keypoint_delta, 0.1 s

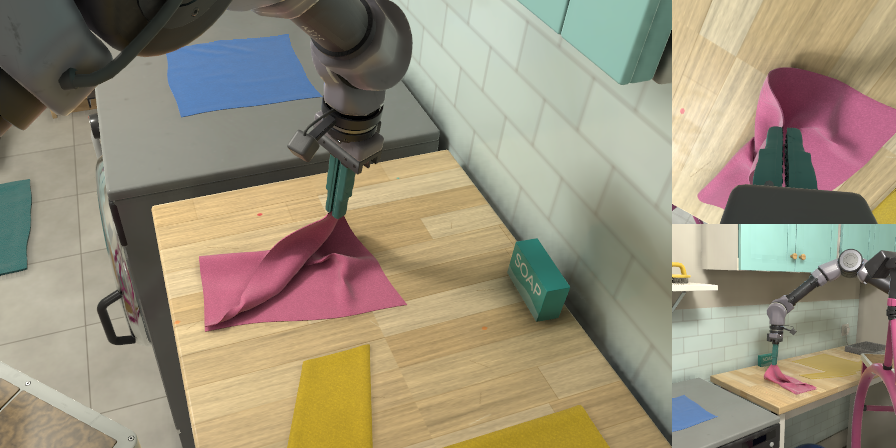R 10 571 650, -9 99 9, 68 13 -72, 2. Camera 1514, 1 68 73, 100 -2 0

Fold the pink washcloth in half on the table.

R536510463491498502487499511
